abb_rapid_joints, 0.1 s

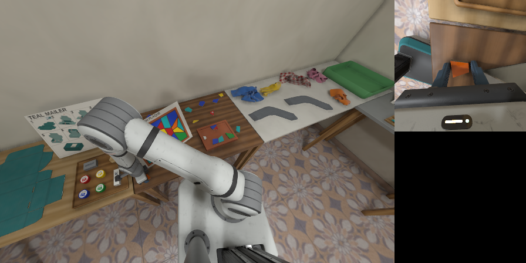R joints -69 52 113 -1 14 -50, 233 439 17, 1 1 -100, 87 49 1, 43. Torso joints 601. Base. Camera -5 145 820, 56 -4 -83, -8 -100 0
MoveAbsJ [-68.6,51.8,113.3,-1.0,14.4,-49.7], vmax, fine, tool0;
g_MoveTo 43.3;
Set_torso [600.6];
Set_base [0.0,0.0,0.0];

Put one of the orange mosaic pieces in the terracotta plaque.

MoveAbsJ [-68.4,51.8,113.4,-0.2,14.4,-50.7], vmax, fine, tool0;
g_MoveTo 32.3;
